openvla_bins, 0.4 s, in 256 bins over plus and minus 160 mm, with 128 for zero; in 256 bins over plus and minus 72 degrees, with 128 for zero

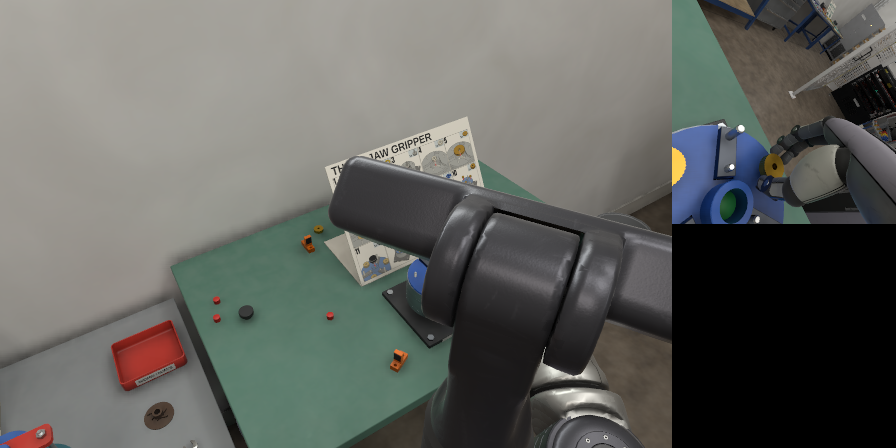R 250 127 1006, 5 77 64, 75 39 -54, 24, tips 14 21 105, 21 57 106, 6 58 105, -8 36 47. Base. Camera 1721, -5 -77 -64

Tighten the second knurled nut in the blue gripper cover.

128 128 128 124 62 73 87 128 127 127 128 129 128 128 128 128 128 128 128 128 128 128
